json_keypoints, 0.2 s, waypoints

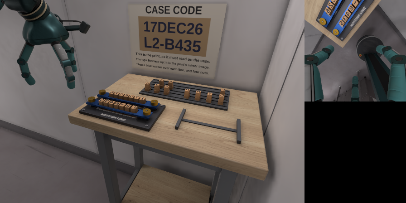R 321 244 169, 1 1 -100, -59 -81 -1, 119, tips 0 -68 153, 59 34 153, -58 34 153. Base. Camera 371 -286 354, 34 80 -50, 92 -40 -1
{"arm": {"points": [319.7, 242.5, 289.2, 361.5, 299.7, 170.0, 279.8, 187.3, 168.4], "thumb": [0.0, -68.3, 152.8], "index": [58.6, 33.9, 152.7], "middle": [-58.3, 33.7, 152.9]}, "base": [0.0, 0.0, 0.000]}

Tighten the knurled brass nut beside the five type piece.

{"arm": {"points": [312.1, 235.5, 298.2, 361.2, 303.4, 178.1, 262.8, 167.5, 178.2], "thumb": [0.0, -82.3, 153.8], "index": [72.7, 41.9, 152.7], "middle": [-73.3, 42.6, 152.9]}, "base": [0.2, 0.0, 0.000]}
